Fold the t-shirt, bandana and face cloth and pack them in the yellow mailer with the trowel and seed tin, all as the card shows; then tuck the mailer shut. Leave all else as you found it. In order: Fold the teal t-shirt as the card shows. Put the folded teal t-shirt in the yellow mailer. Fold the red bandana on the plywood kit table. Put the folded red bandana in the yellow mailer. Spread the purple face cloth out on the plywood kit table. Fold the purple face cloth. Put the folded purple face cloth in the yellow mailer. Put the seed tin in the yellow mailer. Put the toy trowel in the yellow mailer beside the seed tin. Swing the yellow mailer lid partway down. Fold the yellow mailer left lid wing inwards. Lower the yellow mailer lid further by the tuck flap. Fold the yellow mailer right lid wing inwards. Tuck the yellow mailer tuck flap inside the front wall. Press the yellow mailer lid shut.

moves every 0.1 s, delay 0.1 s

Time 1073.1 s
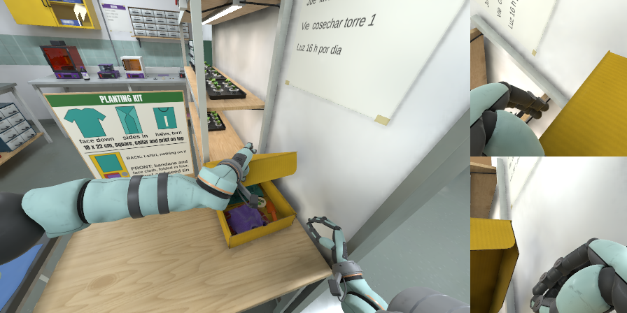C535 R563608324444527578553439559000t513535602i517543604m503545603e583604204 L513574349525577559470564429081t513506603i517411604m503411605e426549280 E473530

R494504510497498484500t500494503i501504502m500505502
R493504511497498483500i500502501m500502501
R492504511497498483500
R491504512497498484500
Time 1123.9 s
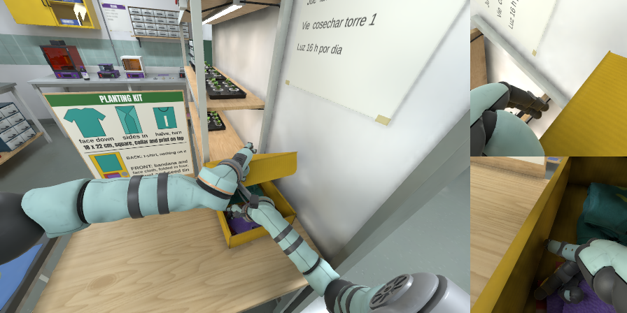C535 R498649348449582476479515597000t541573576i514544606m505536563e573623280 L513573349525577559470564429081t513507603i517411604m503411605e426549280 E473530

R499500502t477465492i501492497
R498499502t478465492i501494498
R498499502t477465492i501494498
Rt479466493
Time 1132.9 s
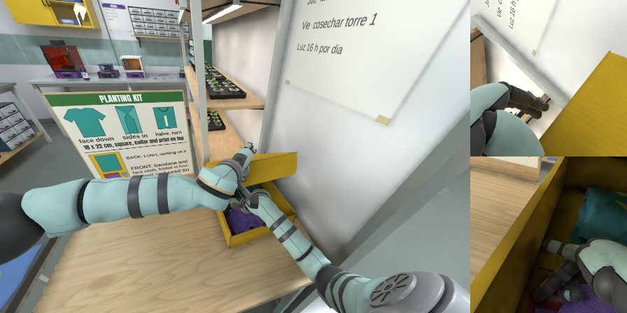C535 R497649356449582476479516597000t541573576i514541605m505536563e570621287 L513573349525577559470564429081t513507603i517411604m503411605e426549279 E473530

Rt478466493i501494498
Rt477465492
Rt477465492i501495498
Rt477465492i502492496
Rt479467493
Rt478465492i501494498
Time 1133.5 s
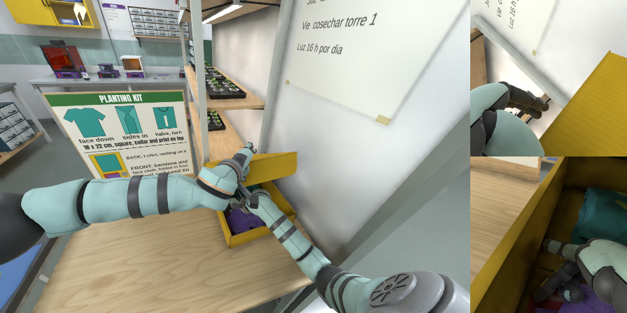C535 R497649356449582476479516597000t541573577i514541604m505536563e570621287 L513573349525577559470564429081t513507603i517411604m503411605e426549279 E473530

Rt477465492i500499500
Rt477465492i499501501
Rt479466492i500499500
Rt479466492
Rt479466492
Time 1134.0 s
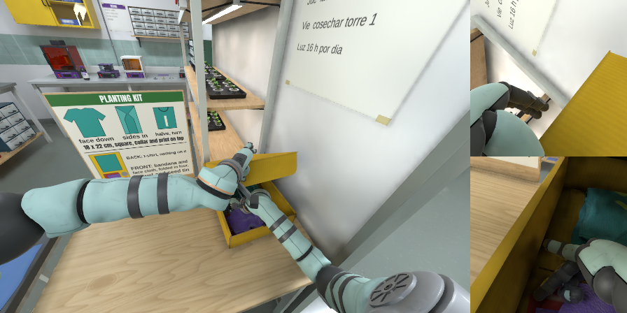C535 R497649356449582476479515597000t542574576i514542605m505536563e570621287 L513573349525577559470564429081t513507603i517411604m503411605e426549280 E473530

Rt477465492
Rt478466493
Rt478466493i501496499
Rt477465492
R500499499t478466493
R500497499501501500500t478466493
R501494499502501500500t477465492i501495498
R502492498502501500500t478466493i501495499
R502492497503502500500t478466493
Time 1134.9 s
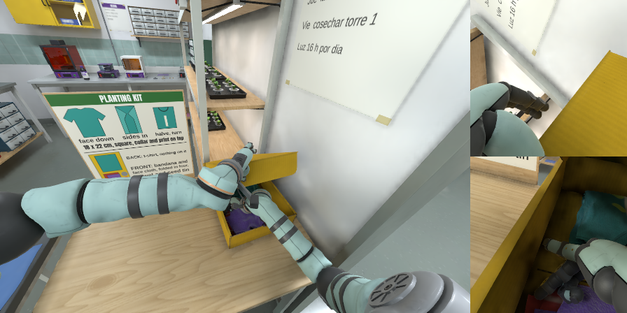C535 R497648356448583478480514597000t541574576i514544606m505536563e570621286 L513573349525577559470564429081t513507603i517411604m503411605e426548279 E473530

R503493496504503498500t477465492i501496499
R504493496504504496500t479466493i500496499
R505494495504504495500t480466492i500494498
R507495494504505495500t479464491i499494498
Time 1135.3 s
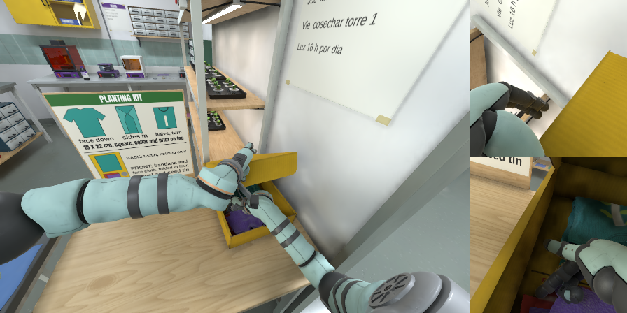C535 R499645355450585484485509598000t541573576i513547606m505536563e571622283 L513573349525577559470564429081t513507603i517411604m503411605e426548279 E473530

R508494494504505494500t481466493
R509494493505505493500t482465492i498494498
R510496493504505493500t481464491i498496498 Lt498499499
R510497493502504493500t483465492i497494498
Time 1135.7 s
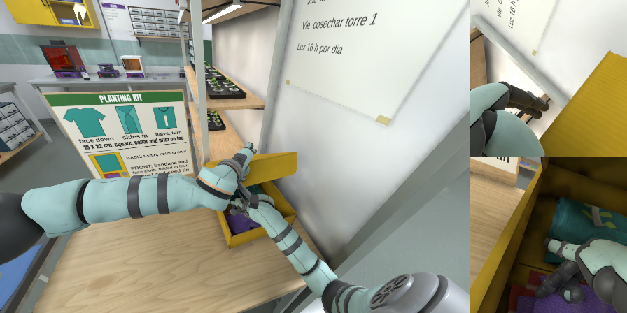C535 R504644353458591495494503600000t542574576i513546606m505536563e571624279 L513573349525577559470564429081t513507603i517411604m503411605e426549279 E473530

R510497493500503492500t483465492i497494498
R510497493499503491500t483464491i497496499 Lt498499500
R510497493498503491500t485465491i497495498
R510497493499502492500t485465491
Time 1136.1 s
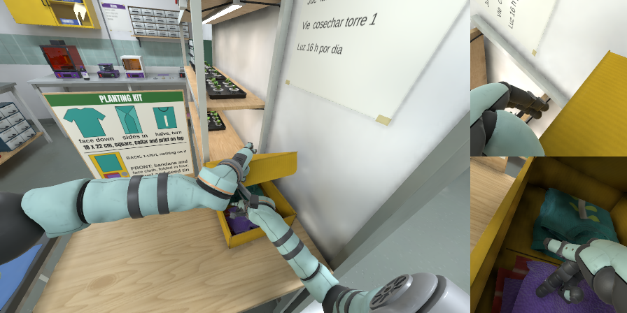C535 R508643351468595497499503600000t542574576i513548607m505536563e571624277 L513573349525577559470564429081t513507602i517411604m503411605e426549279 E473530

R511497493499502492500t486465491
R510497493498503492500t484463490
R509497494498502493500t485463490
R509497495498501493500t486465491
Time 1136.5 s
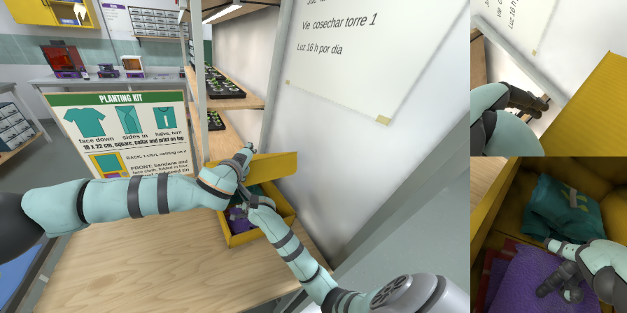C535 R514642348481598495504506600000t542574576i513547606m505536563e570625276 L513573349525577559470564429081t513507602i517411604m503411605e426548279 E473530

R508497495498500494500t486465491
R507497494498500495500t484463490
R506498495497500495500t486464491
R505498496498500495500t486464491
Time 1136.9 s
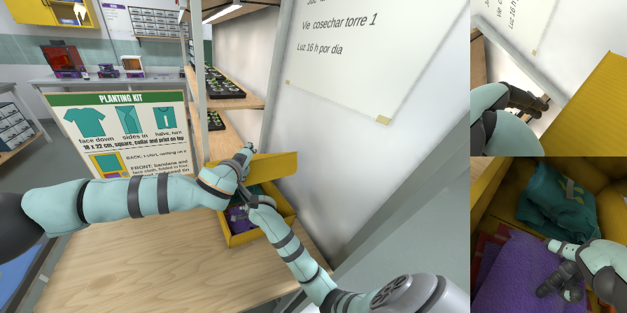C535 R518642346488599493505508600000t542574576i513547606m505536563e569625275 L513573349525577559470564429081t513507602i517411604m503411605e426548279 E473530

R505498496499501496500t485463490
R504498496499501498500t486464491 Lt497499500
R501498498499500499500t486464490
Rt484463490
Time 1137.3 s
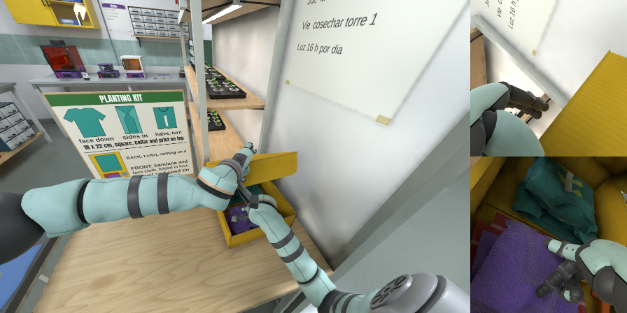C535 R520642344493599490507510599000t542574576i513547606m505536563e568626275 L513573349525577559470564429081t513507602i517411604m503411605e426548279 E473530

Rt484463490
Rt484463490
Rt486464491
Rt486464490
Rt484463490
Rt486464491
Rt486464491
Rt485463490
Rt486464491
Rt486464490i496496499
Rt484463490
Rt484462490i497492498
Rt486464490i497493498
Rt485464491
Rt485464490
Rt485464491
Rt485464490
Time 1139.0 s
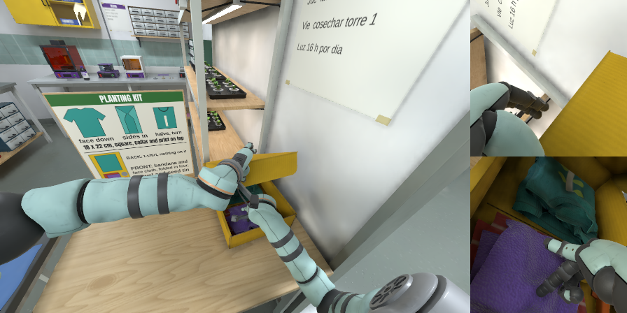C535 R520642344494599490506511599000t542574576i513548607m505536563e567626275 L513573349525577559470564429081t513507602i517411604m503411605e426549279 E473530

Rt485464491i497494498
Rt484463490
Rt485464491i497493498
Rt486464491
Rt484463490i497494498
Rt484463490
Rt485464490
Rt486464491i497494498
Rt484463490
Rt485464491i497493498
Rt485464490
Rt484463490i497494498
Rt485464491
Rt485464491
Rt486464491i497494498
Rt484463490i497493498
Rt484463490
Rt486464491i497494498
Rt486464491
Rt484463490
Rt485464491i497494498
Rt486464491i497493498
Rt484463490
Rt485464491i497494498
Rt486464490
Rt484463490
Rt484463490i497494498
Rt484463490i497493498
Rt486464491
Rt486464490i497494498e493502496
Rt484463490e479506488
Rt485464491e468508482
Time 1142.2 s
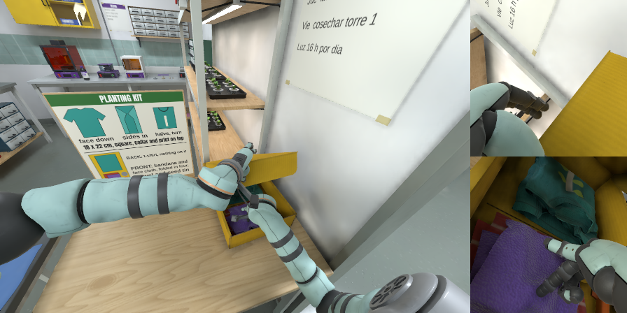C535 R520642344494599490506511599000t542574576i513548607m505536563e566626274 L513573349525577559470564429081t513507602i517411604m503411605e426549279 E473530

Rt486464491i497494498e465506482
Rt484463490i497493498e465503484
R500496499502499499500t485464491
R501494499504498498500t486464490i497494498
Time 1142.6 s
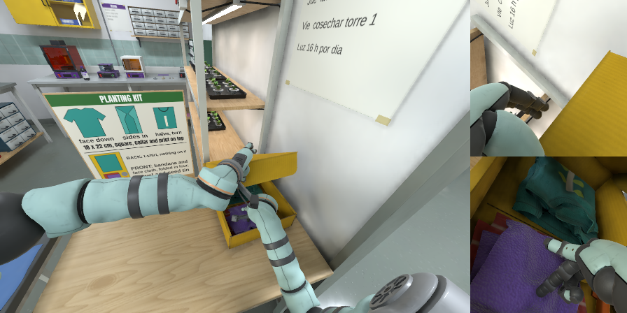C535 R520642344493599490506511599000t542574576i513549607m505536563e551629267 L513574349525577559470564429081t513507602i517411604m503411605e426549279 E473530

R503492500506497498500t484463490e517500501
R504490500508496498500t484463490e523500501
R506488500510495498500t486464490i497494498e525499499
R507487500512494497500t486464491i497493498e527498498
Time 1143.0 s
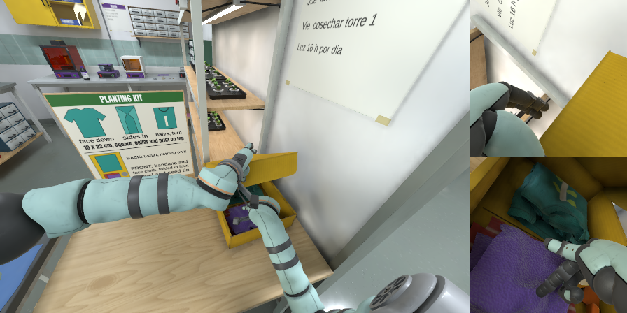C535 R521639345497600498502502600000t542574576i513548607m505536563e557629266 L513574349525577559470564429081t513507602i517411604m503411605e426549279 E473530

R508486500512494497500t486464490
R510486500512494497500t485464491i497494498
R513485500512493497500t485464490
R516485500512493496500t485464491
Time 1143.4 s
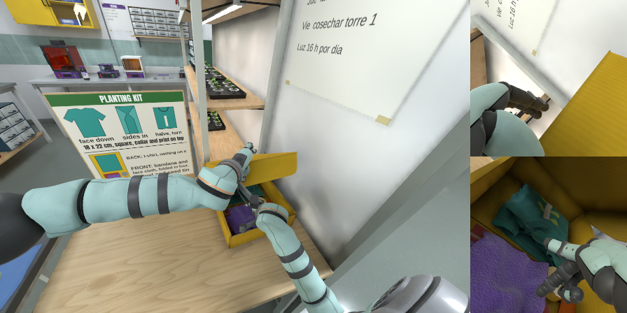C535 R525634346500599514494486599000t542574576i513548607m505536563e569628265 L513573349525577559470564429081t513507602i517411604m503411605e426549280 E473530

R516486499512493496500t484463490i497493498
R516487498512493496500t485464491
R516488498512494498500t486464491
R514489497511496502500t484463490i497494498
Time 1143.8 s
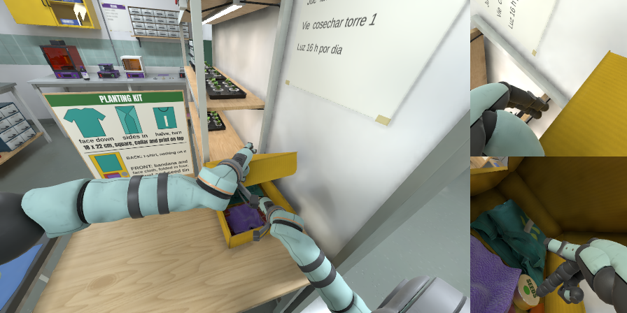C535 R533627347504594535480467592000t542574576i513549607m505536563e584623261 L513573349525577559470564429081t513507602i517411604m503411605e426549280 E473530

R512491495509499506500t484463490
R512492494508500510500t486464490i497494498
R513492492508501512500t486464491e517488472
R514492489509501513500t484463490e513489468 Lt498498500
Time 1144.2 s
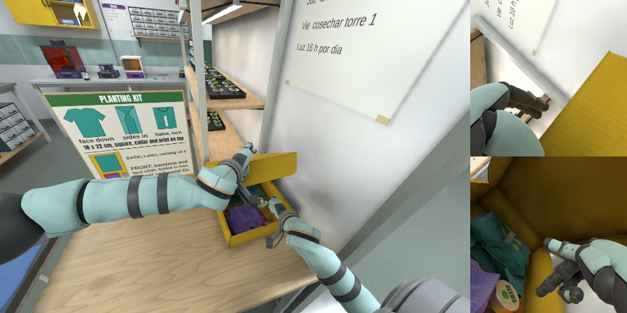C535 R538624346497588547480454586000t542574576i513548607m505536563e594618253 L513573349525577559470564429081t513507602i517411604m503411605e426549280 E473530

R513493487509501513500t485464491e507491465
R512494488508501512500t485464490e501492466
R512493488507501511500t484463490i497493498
R512494487507501511500t485464491
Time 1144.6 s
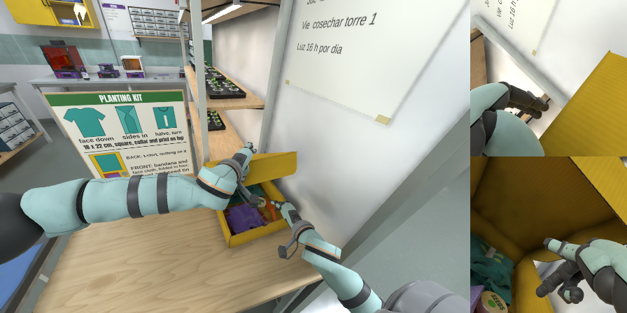C535 R544620341479578559493439579000t542574576i513548607m505536563e598614238 L513573349525577559470564429081t513507602i517411604m503411605e426549280 E473530

R512494487508501512500t485464491i497494498
R512494487508501513500t486464491i497494498
R512493488507502513500t484463490
R511492489505502513500t484463490i497494498
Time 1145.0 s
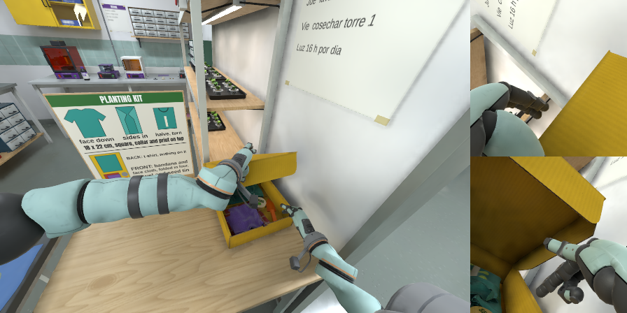C535 R549618336467566567506430572000t542574576i513548607m505536563e593611224 L513574349525577559470564429081t513507602i517411604m503411605e426549280 E473530

R510492489504502513500t486464491
R511492489504502514500t486464491
R511492488503502514500t484463490
R511491488503502514500t486464491i497493498
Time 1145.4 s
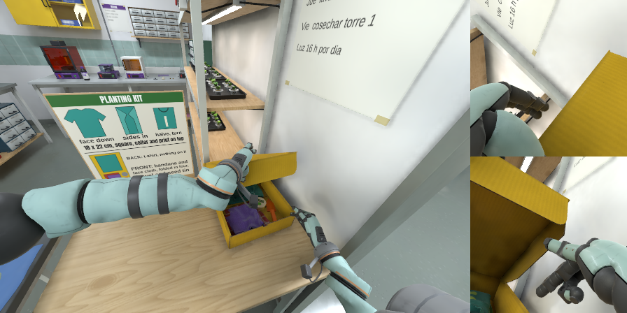C535 R554614331456553572523429566000t542574576i513548607m505536563e587609214 L513574349525577559470564429081t513507602i517411604m503411605e426549280 E473530

R510491489503502514500t486464491
R509491489503501514500t484463490i497494498
R509492488503501514500t485464491
R509492489503502514500t486464490 Lt499499500
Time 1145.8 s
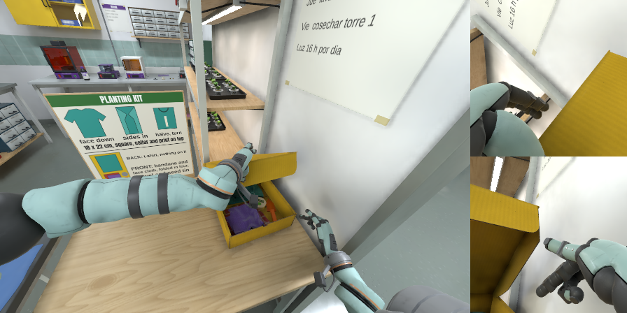C535 R558611327449542575538432563000t542574576i513548607m505536563e583607207 L513574349525577559470564429081t513507602i517411604m503411605e426549280 E473530

R507492491503502514500t484463490i497494498
R506493492503502513500t484463490i497493498
R506494492503502513500t484463490
R506494492503502514500t486464491i497494498
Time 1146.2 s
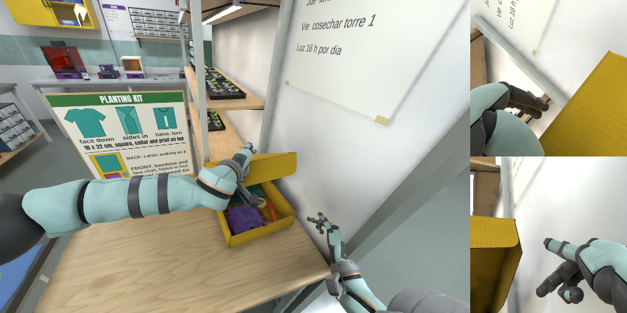C535 R562608323444527578553439559000t542574576i513548607m505536563e578605203 L513574349525577559470564429081t513507602i517411604m503411605e426549280 E473530

R505494492503502515500t486464490 Lt499499501
R505493492503501514500t484463490e495497494
R504494493502501512500t485464491i497493498e500496495
R503495494502501511500t486464491e500496495 Lt498498500
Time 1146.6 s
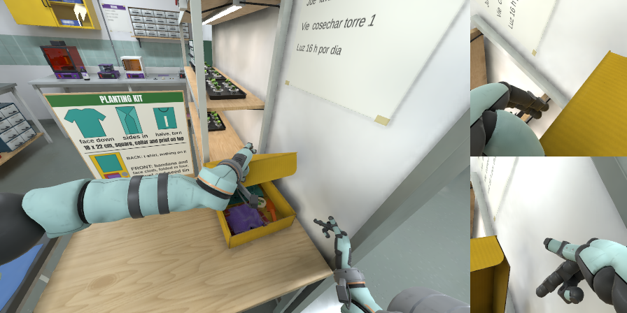C535 R565604319442509581568452555000t542574576i513548607m505536563e574604200 L513574349525577559470564429081t514508602i517411604m503411605e426549280 E473530

R502496496502501508500t484463490i497493498e499498498
R501497497501501506500t485464491i497494498e500498499
R501497498t486464490
Rt484463490
